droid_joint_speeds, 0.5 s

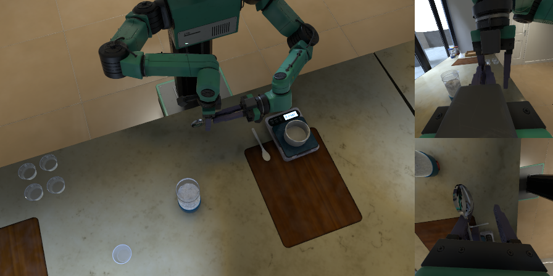R joints 113 41 -97 109 109 -93 -8, 451 -116 181, 0 -2 -100, -97 25 0, 47. L joints 56 35 -51 99 133 -46 -63, 478 -95 236, -3 -100 0, -100 3 -1, 8. Torso joints 670. Camera 1028 -317 1363, -40 14 -91, 33 94 0

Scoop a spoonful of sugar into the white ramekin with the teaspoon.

[-0.01, -0.02, 0.00, -0.05, -0.02, -0.01, -0.09, 0.40, 0.00, 0.00, 0.00, 0.00, 0.00, 0.00, 0.00, 1.00, 0.000]
